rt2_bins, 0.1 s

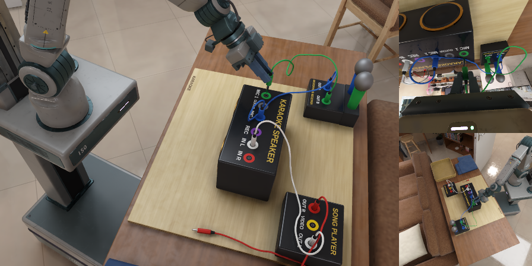R 578 262 213, 70 9 -71, -12 99 0, 14. Base. Camera 769 -446 845, -31 55 -77, 87 49 0

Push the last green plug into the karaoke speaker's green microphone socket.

0 128 128 125 128 128 128 239 128 128 128
